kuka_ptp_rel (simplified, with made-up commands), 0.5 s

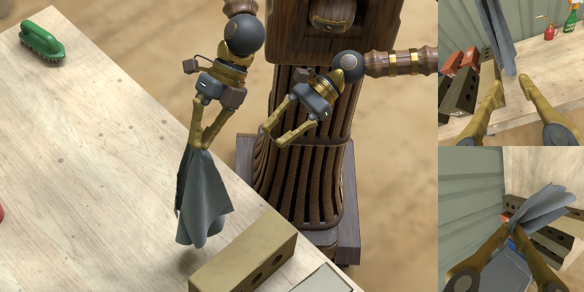R joints 151 7 13 74 -50 -48 -4, 646 -296 408, 60 -35 -72, -33 71 -62, 2. L joints 102 15 79 107 -148 -40 78, 505 -146 252, 58 -71 -40, -77 -63 0, 31. Torso joints 461. Camera 1375 -229 1422, -58 -2 -82, -5 100 1

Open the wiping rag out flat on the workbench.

R: PTP_REL {A1 3.67, A2 -0.46, A3 -0.20, A4 0.93, A5 7.72, A6 -6.52, A7 13.60}
R: GRIP(0.0)
L: PTP_REL {A1 -8.56, A2 0.48, A3 1.90, A4 3.07, A5 -12.91, A6 -3.71, A7 3.29}
L: GRIP(35.3)
